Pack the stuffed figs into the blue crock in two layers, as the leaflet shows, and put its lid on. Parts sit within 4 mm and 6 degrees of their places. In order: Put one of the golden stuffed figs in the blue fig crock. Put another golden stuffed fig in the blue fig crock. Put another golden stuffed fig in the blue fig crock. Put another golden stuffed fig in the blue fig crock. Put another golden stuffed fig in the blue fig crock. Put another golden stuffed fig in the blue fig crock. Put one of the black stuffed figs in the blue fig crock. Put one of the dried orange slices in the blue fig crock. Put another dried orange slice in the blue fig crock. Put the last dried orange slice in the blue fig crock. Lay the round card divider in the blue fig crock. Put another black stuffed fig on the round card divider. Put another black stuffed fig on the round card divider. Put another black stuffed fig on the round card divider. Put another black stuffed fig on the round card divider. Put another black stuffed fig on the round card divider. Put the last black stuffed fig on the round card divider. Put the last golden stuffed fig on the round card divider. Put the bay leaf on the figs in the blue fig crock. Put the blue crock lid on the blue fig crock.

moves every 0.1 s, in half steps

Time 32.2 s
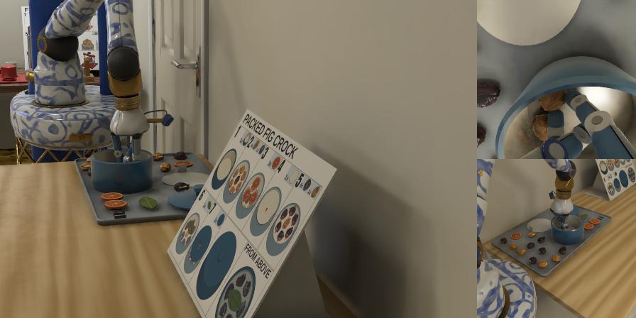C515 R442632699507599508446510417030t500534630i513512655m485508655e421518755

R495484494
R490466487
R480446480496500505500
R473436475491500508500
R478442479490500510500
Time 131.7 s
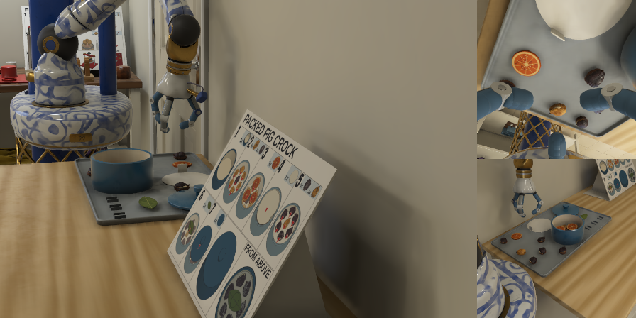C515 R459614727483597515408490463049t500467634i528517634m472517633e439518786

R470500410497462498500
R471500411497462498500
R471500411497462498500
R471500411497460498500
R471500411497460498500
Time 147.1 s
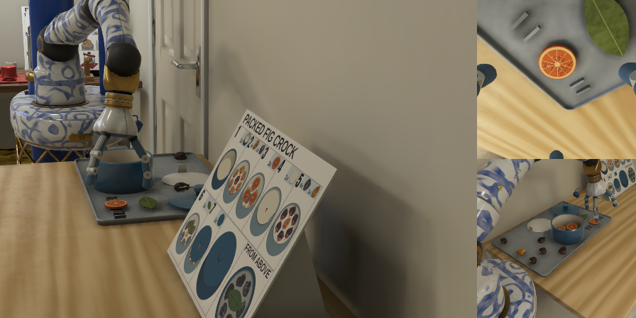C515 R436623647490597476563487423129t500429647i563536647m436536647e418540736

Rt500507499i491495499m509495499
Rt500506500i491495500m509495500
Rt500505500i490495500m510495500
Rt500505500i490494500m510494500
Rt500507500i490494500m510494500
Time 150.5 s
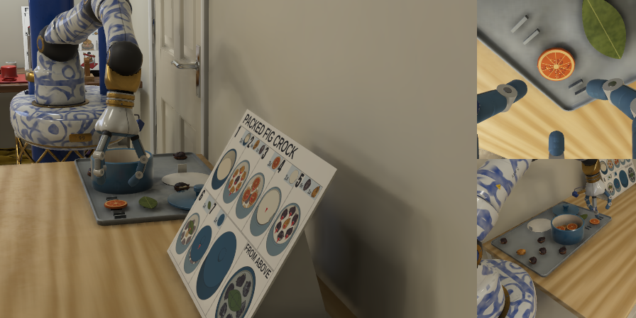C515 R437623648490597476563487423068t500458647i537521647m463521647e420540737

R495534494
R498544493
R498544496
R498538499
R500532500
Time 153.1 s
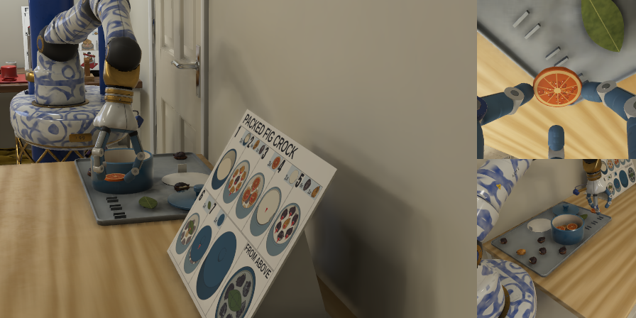C515 R436618648490597476560487421053t500466647i531518647m471517646e419539737

R486450552505542496500m499501500
R483476567505554496500i499499499
R482492571505560496500
R481500573505562496500
R481500573506562499500e525476541
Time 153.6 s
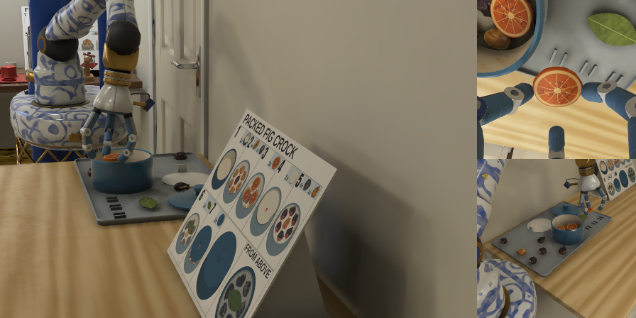C515 R431614666485598487512488401054t500465647i531518646m470517646e422526748

R482500574504560501500
R482500574503560502500
R481500573504562505500
R481498573502562507500
R482500571501560508500
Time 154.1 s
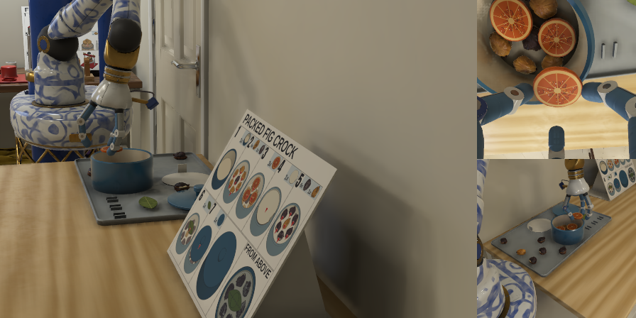C515 R426614686478598499458489410054t500465647i532518646m470517646e428521759

R482502569500558507500
R485516554500546507500
R489526534501530506500
R495522516500514503500
R498508506
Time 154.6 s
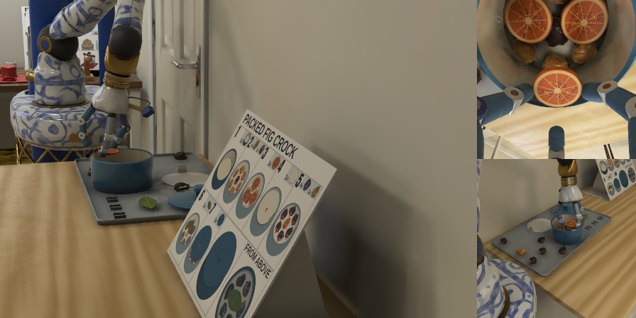C515 R423618696475597505434487426054t500465647i532518646m470517646e431520764

hold
hold
R500516500
R500532503
R500542503
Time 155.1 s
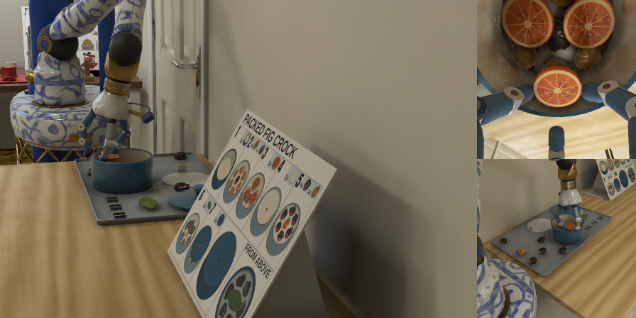C515 R423622697475597505434487426054t500465647i532518646m470517646e432521764

R499542502
R498534499
R500524500
R500512500
hold
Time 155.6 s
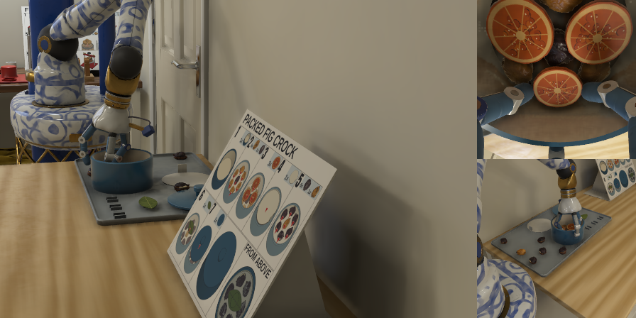C515 R423629696475597505434487426054t500465647i532518646m470517646e434525761

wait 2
Rt500501500i499499500
Rt500501500i499500500
Rt500499500i501501500m499501500
Rt500498500i502501500m498501500
Rt500497500i503501500m497502500
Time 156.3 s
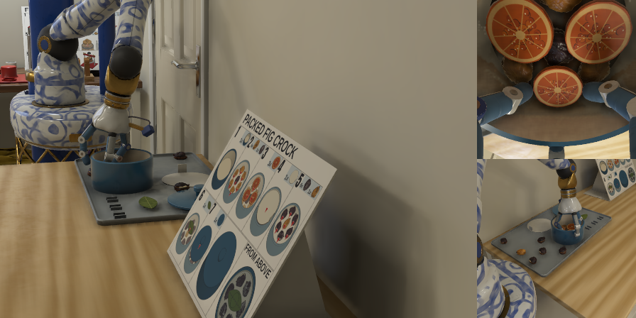C515 R423629696475597505434487426057t500464647i533520646m469518646e434525761

Rt500497500
Rt500497500i501500500m498501500
hold
hold
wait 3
R500492500
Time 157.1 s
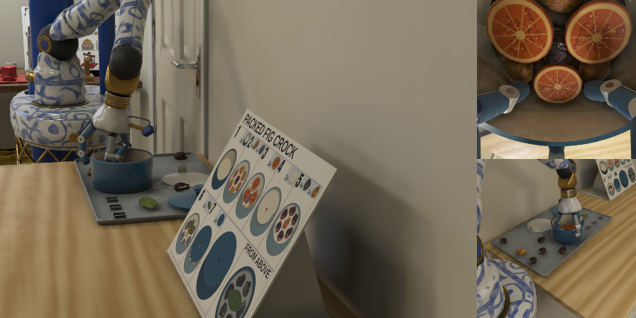C515 R423629696475597505434487426062t500461647i534520646m467519646e434525761

R499480502e501494508
R499464502
R500450500
R500444500
R500448500
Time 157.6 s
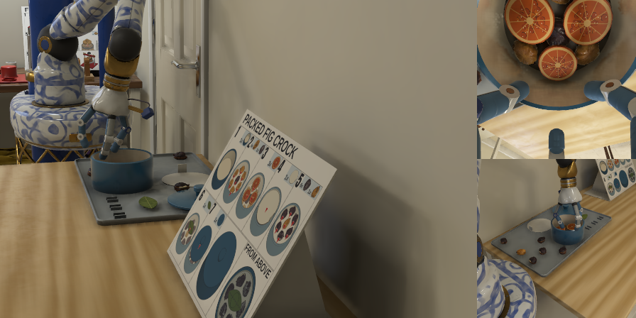C515 R423618697475597505434487426062t500461647i534520646m467519646e432520765

R500464500
R500482500
hold
hold
hold
R523500512497516498500t500506499i495497500m504497500
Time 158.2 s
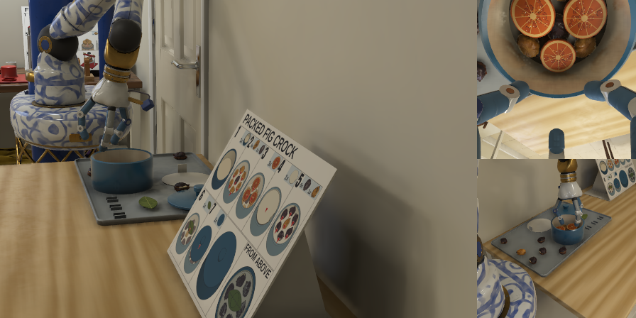C515 R423614697475597505434487426062t500461647i534520646m467519646e431518766

R549500529492532494500t500512499i491494500m509494500
R569500541487546490500t500512500i490494500m510494500
R580500547486554489500t500511500i490494500m510494500
R585500550487556488500t500510500i490494500m510495500
R586500549490556487500t500503499i496498499m504498499e525502553
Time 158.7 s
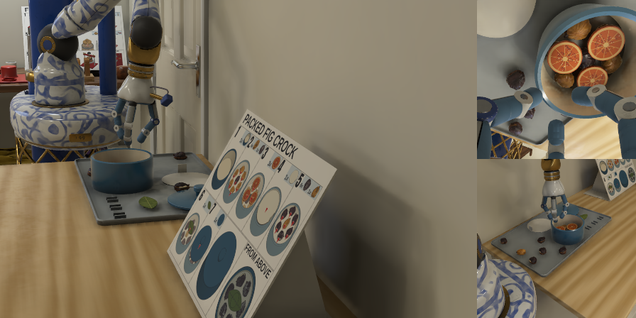C515 R442615707485599503409487461032t500477646i521512647m479512647e435517776

R585498550490558487500t500501500i499500500m501500500
R585500550492560487500t500500501i499500500m501500500
R583502549492558487500t500504500i495497499m505497499
R579508544495554486500t500501500i499499500m501499500
R555528531497538490500t500502499i499499499m501499499
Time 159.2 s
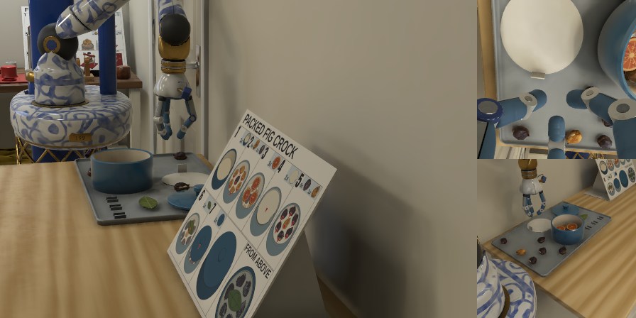C515 R464615720498600500401497513023t500480646i517510646m483510646e441519789

R528544516499520494500t500505498i496498498m504498498
R510532507500508497500t500501500i499500500m501500500
Rt500503499i496498499m504498499
hold
R498500499i497498499m503498499
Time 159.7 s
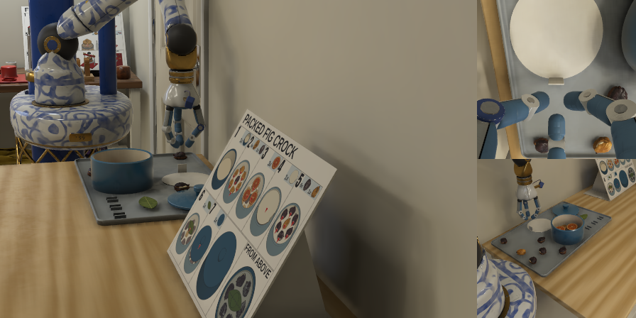C515 R468621723500600500403500522016t500484645i514508645m486508645e444522790

Rt500497502i502501502m497502502
Rt500497502i503502502m496502502
R500510497
R501528496
R502542494
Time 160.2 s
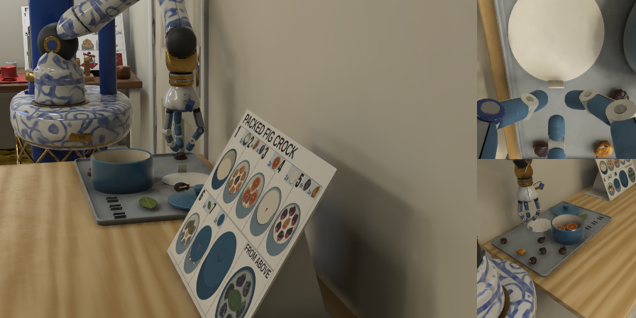C515 R468624722500600500402500522021t500481647i516509646m484509646e444523789

R502548494
R502546494
R501540498e515526494
R500526500
R499512502
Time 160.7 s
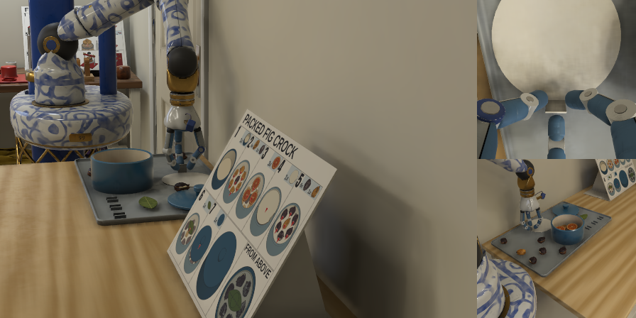C515 R469635721500600500402500522022t500481647i516510646m484509646e448529786

hold
hold
hold
Rt500506500i496498500m504498500
hold
Rt500506500i496497500m504498500
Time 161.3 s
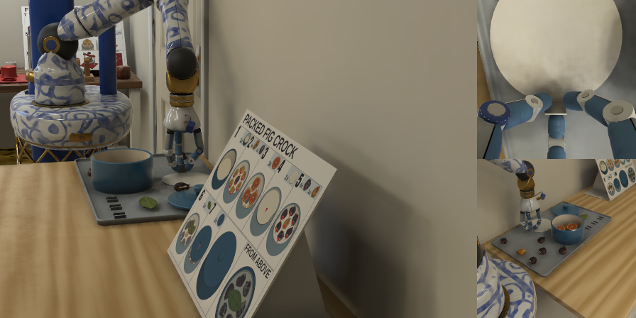C515 R469635721500600500402500522014t500486647i513508647m486508646e448529786

Rt500506500i496497500m504498500
Rt500505500i496497500m504498500
Rt500506500i496498500m504497500
Rt500505500i495497500m504497500
Rt500501500m500499500
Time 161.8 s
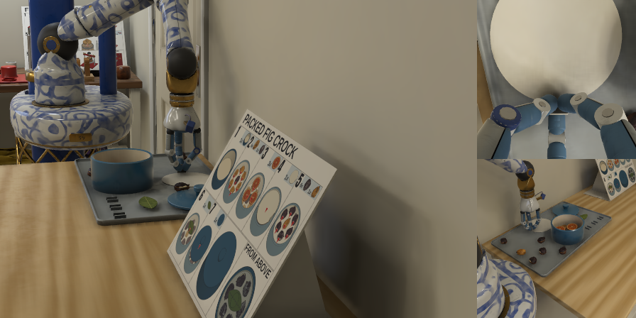C515 R469635721500600500402500522003t500493648i508505647m490506648e448529786

Ri495497500m500500499
Rt500506497i495497497m506496497
Rt500510495i491495494m511494494
Rt500513494i488493491m515491492
Rm513492492
Rt500511494
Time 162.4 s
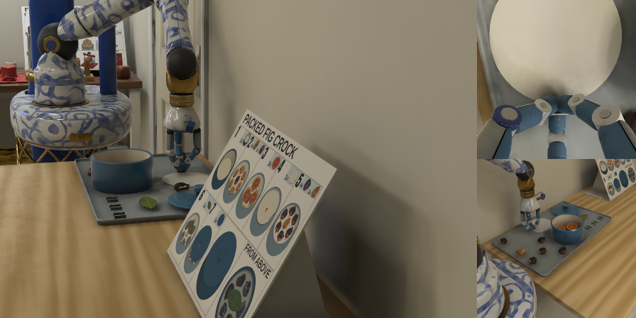C515 R469635721500600500402500522000t500494647i506504647m492506647e448529786

hold
hold
R500476500
R500448500
R500420500
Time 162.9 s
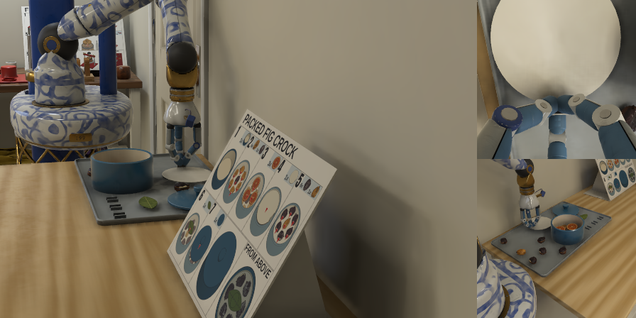C515 R469630721500600500402500522000t500495647i506504647m492506647e446527788

R498408499500496500500
R490420490500474500500
R480446483502448501500
R473474475502428501500
R467492473500416500500e475482469
